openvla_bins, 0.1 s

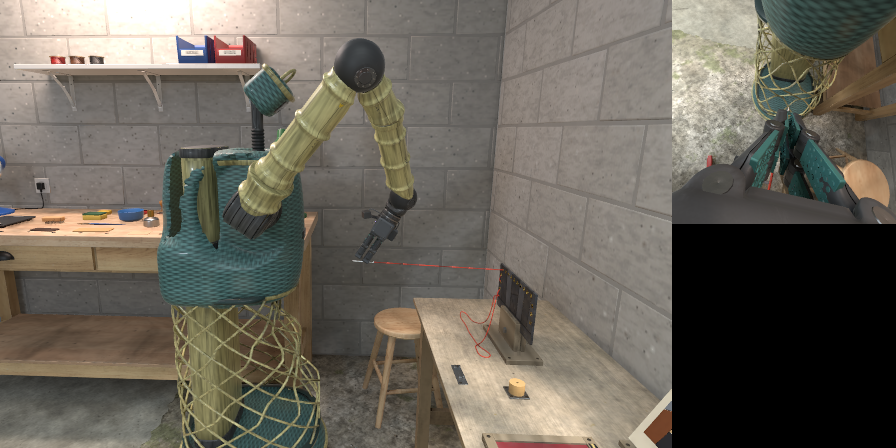R 92 103 1393, -51 81 28, 20 -21 96, 3. Base. Camera 1326, 0 -98 -22

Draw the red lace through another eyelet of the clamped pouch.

128 128 128 128 128 128 0 109 128 128
